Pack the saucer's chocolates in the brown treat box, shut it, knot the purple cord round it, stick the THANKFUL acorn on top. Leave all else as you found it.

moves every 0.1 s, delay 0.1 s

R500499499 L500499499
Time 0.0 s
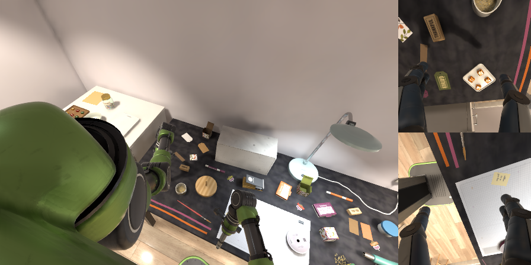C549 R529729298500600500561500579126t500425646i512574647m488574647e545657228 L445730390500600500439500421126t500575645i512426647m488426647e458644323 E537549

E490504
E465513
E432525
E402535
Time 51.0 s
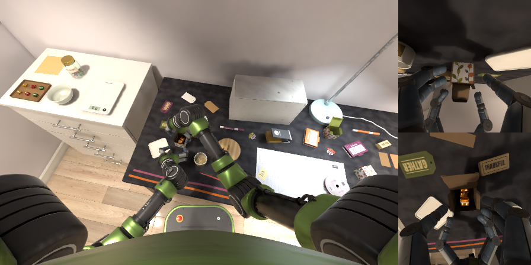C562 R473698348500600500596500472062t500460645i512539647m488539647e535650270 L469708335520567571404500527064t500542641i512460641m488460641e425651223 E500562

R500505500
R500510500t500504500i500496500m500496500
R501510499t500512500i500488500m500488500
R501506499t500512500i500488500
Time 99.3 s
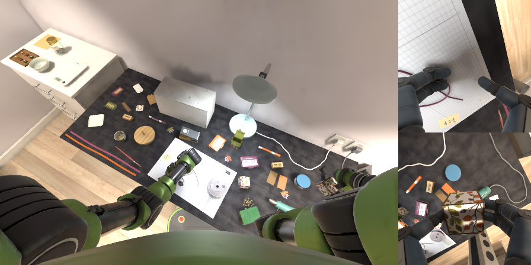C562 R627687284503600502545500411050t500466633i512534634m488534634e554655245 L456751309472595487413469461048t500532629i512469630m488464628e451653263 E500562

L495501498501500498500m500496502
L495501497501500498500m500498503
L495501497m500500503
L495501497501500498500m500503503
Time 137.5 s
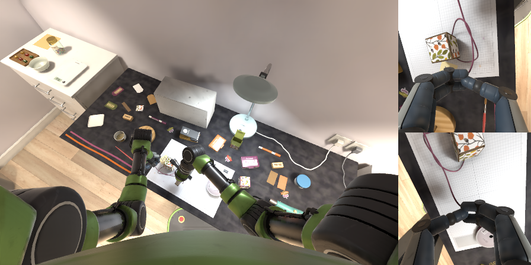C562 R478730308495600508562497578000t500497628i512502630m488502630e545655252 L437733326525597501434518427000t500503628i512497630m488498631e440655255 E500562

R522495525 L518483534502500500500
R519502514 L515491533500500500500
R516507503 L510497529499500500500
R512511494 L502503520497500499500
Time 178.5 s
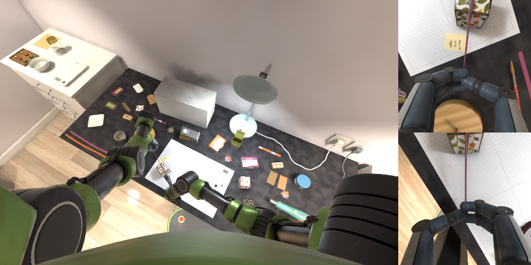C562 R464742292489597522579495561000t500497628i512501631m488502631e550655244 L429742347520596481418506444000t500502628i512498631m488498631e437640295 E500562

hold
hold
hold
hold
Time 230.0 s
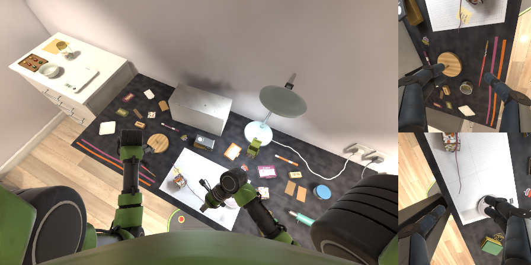C562 R509708277492599510569498573073t500454646i512544647m488544646e572647212 L430708325512595529440530426073t500546646i512456647m488456647e441655236 E500562

hold
hold
hold
hold
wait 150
done
